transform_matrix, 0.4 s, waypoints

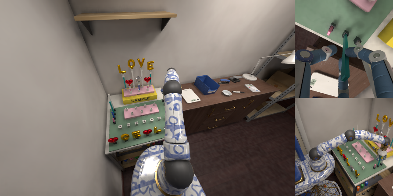R 639 -217 159, 0 0 -100, 100 -1 0, 16, tips 0 -23 146, 12 5 143, -12 5 143. Base. Head -14 45. Camera 19 131 814, 68 -17 -71, -24 -97 0
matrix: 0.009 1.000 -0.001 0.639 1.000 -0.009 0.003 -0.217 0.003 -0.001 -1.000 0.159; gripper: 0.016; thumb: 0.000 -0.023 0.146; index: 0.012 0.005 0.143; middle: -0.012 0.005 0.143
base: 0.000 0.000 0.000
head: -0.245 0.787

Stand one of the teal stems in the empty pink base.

matrix: 0.009 1.000 -0.001 0.639 1.000 -0.009 0.003 -0.217 0.003 -0.001 -1.000 0.163; gripper: 0.000; index: -0.005 0.001 0.133; middle: 0.004 0.000 0.134
